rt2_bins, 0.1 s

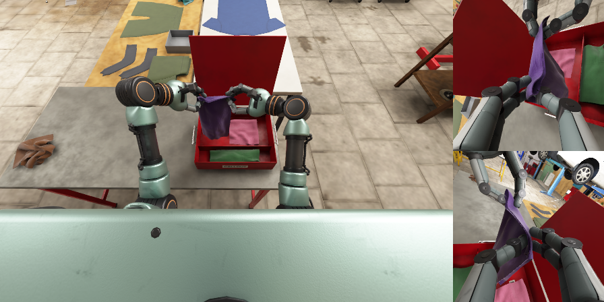R 554 -12 1190, 49 81 -31, 81 -31 50, 0, tips 0 -7 143, 12 9 146, -12 8 145. L 554 92 1192, 56 -52 -64, -80 -17 -57, 0, tips 0 9 147, 12 -4 147, -12 -3 147. Base. Head 0 63. Camera 117 0 1637, 45 0 -89, 0 -100 0

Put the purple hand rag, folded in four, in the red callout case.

0 127 128 125 128 128 128 255 128 128 128 128 128 128 128 128 128 127 127 125 128 130 128 255 128 128 128 128 128 128 128 128 128 128 128 128 128 128
